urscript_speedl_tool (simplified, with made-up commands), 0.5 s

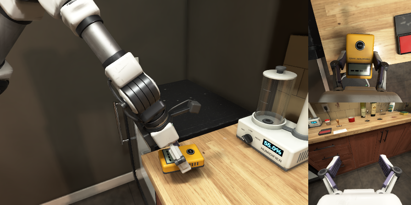R -277 331 -187, 97 24 9, 8 4 -100, 96. L 47 350 373, 40 91 8, 18 1 -98, 65. Camera 1338, -3 44 90, 100 7 0

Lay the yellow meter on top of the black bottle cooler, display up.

right: speedl(in_tool([0.000, 0.000, 0.000, 0.00, 0.00, 0.00]), a=5)
right: rq_move(0)
left: speedl(in_tool([0.006, -0.034, 0.003, -0.01, 0.00, -0.03]), a=5)
left: rq_move(106)
